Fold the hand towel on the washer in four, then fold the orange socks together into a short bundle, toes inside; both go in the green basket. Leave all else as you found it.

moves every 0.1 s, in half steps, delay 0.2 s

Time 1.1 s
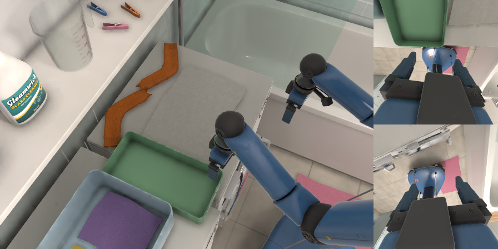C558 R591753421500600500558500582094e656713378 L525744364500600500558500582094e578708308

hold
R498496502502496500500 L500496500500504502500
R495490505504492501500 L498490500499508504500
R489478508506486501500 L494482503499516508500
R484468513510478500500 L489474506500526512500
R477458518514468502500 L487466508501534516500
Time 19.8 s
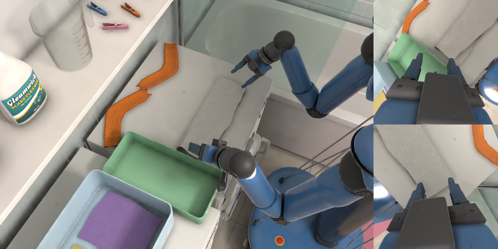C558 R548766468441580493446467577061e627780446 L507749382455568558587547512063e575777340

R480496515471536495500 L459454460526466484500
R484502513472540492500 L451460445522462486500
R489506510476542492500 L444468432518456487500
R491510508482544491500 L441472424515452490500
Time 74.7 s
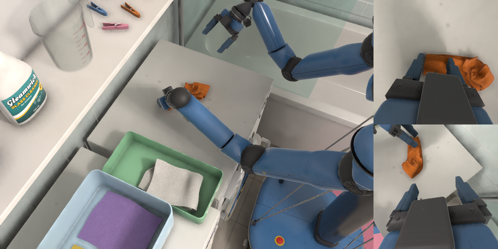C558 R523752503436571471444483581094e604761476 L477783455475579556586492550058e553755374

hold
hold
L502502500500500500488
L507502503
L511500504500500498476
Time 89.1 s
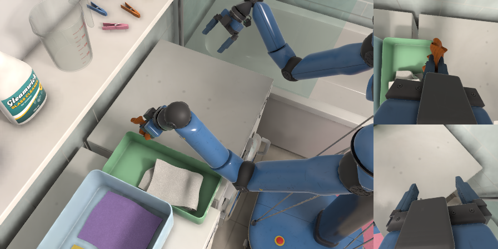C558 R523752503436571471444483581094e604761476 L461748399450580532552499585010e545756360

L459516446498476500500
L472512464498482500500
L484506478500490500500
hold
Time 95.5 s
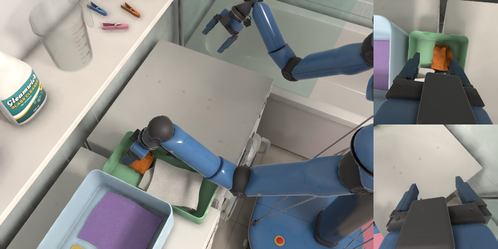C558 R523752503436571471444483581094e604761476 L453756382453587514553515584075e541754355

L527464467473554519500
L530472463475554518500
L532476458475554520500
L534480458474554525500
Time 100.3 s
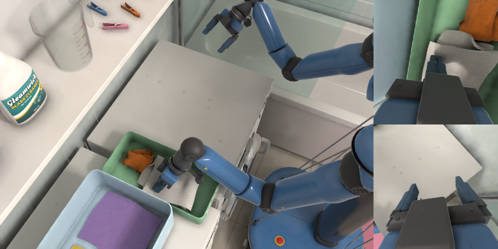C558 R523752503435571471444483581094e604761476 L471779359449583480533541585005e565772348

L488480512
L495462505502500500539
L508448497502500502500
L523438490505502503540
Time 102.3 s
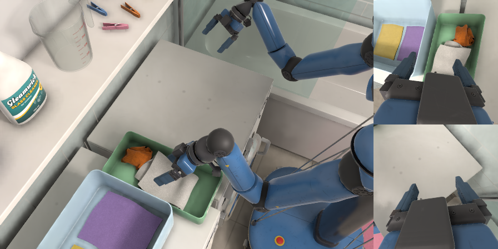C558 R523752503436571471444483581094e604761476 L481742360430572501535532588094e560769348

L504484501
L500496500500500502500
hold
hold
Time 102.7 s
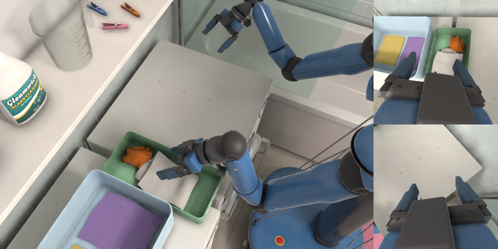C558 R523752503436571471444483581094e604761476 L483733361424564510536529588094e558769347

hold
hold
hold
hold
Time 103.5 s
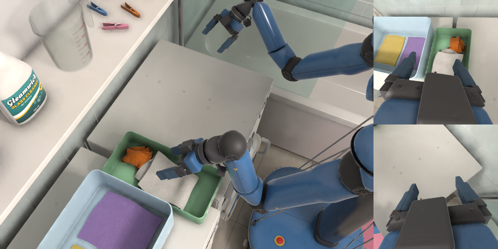C558 R523752503436571471444483581094e604761476 L483733361424564509536530589094e558769347

done
